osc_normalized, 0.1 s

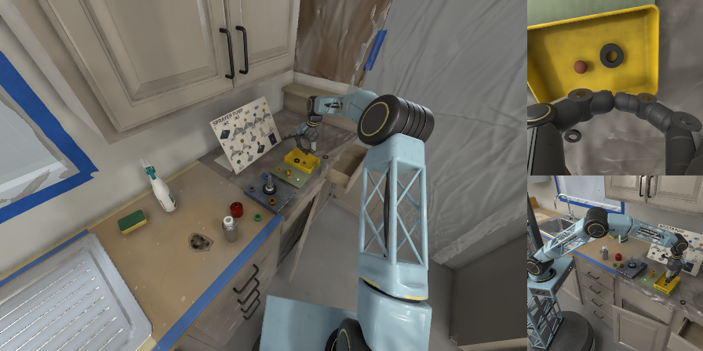R 916 144 992, 9 11 -99, 66 74 14, 0, tips 0 -12 158, 30 124 157, 0 8 161, -30 125 156. Base. Head 10 44. Camera 21 217 1640, 71 12 -70, 17 -99 0

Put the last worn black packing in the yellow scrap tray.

[0.011, -0.027, -0.001, -0.008, 0.006, 0.000, 1.00, 0.000, -0.030, 0.007, 0.000, 0.000, 0.000, 0.000, 0.036, 0.002, 0.000, 0.000, 0.000, 0.000, 0.000, 0.000, 0.000, 0.000]
